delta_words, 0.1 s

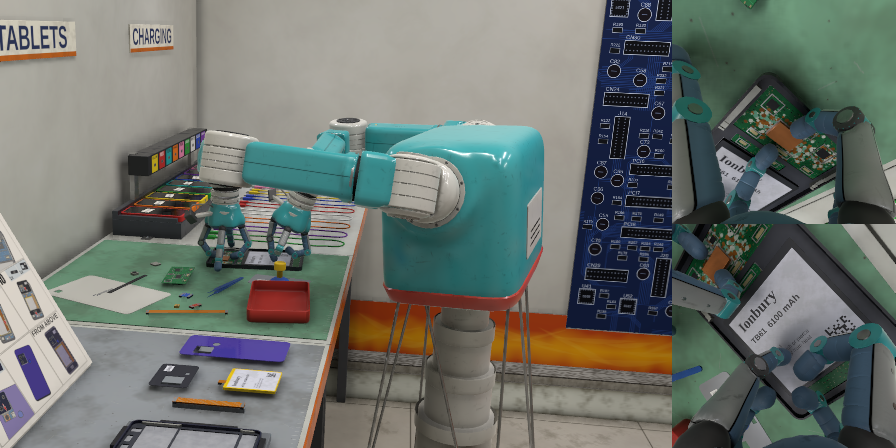R -110 483 1568, -37 93 1, 93 37 -4, 6, tips 0 0 123, 19 0 91, 0 19 91, -19 0 91. L -221 495 1578, 0 100 0, -100 0 2, 20, tips 0 17 111, 93 0 112, 0 -17 111, -92 0 113. Base. Camera 1303, 1 25 97, 100 -4 0

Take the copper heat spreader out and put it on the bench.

R right 1 down 15 away 2 tipright 1 open 3t500497503i500500501m500501500r500500501 L left 1 down 3 tipaway 0t500500499i503500497m500499500r497500497
